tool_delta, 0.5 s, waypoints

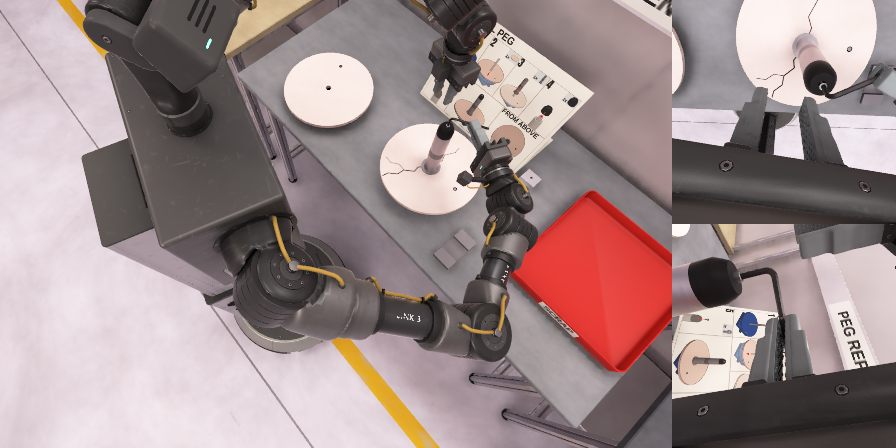R 305 777 527, -24 0 97, 0 -100 0, 5. L 229 737 595, 0 100 0, 50 0 -87, 30. Base. Camera 1086, -3 94 34, 100 3 0

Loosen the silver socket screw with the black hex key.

R500500502501502500495 L500499500 B500500500
